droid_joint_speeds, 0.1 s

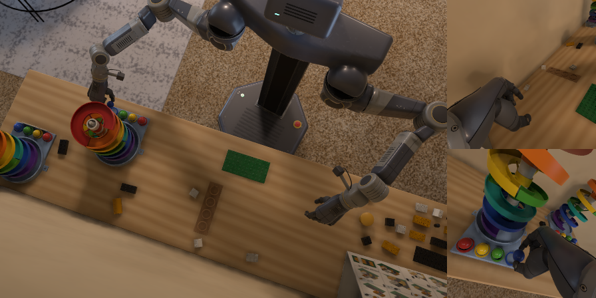R joints 92 71 -92 62 103 -52 -38, 436 -572 816, 0 14 -99, 100 0 0, 14, tips 15 26 124, 15 66 125, 7 44 63, -10 42 56, -22 42 51. L joints 96 92 -88 107 110 -51 -4, 432 331 998, 1 -27 -96, -97 24 -8, 23, tips 15 -21 124, 15 -73 125, 6 -43 74, -10 -40 66, -22 -39 59. Torso joints 547. Base. Camera 642 98 2250, -19 -11 -98, -49 87 0

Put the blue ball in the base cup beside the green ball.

[-0.09, -0.01, 0.05, -0.13, 0.02, -0.02, -0.05, 1.00, 0.000, 0.000, 0.000, 0.000, 0.000, 0.000, 0.000, 0.000, 0.000, 0.000, 0.000, 0.000, 0.000, 0.000, 0.000, 0.00, 0.00, 0.00, 0.00, 0.00, 0.00, 0.01, 0.76, 0.000, 0.000, 0.000, 0.000, 0.000, 0.000, 0.000, 0.000, 0.000, 0.000, 0.000, 0.000, 0.000, 0.000, 0.000, 0.000, 0.000, 0.000, 0.00]
